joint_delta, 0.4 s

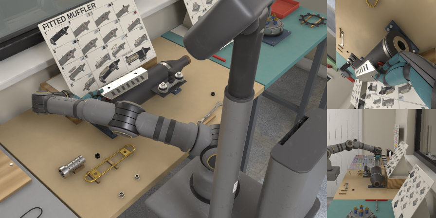R joints -37 70 -36 44 -27 96 -68, 547 14 984, -6 -97 21, 0 -21 -98, 0, tips 14 38 103, 14 47 103, 6 38 53. Torso joints 524. Base. Camera -328 648 1828, 51 -55 -66, -74 -68 0

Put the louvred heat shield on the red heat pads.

R504507501490500503499500t506534476i506473483m500500500 B500500500
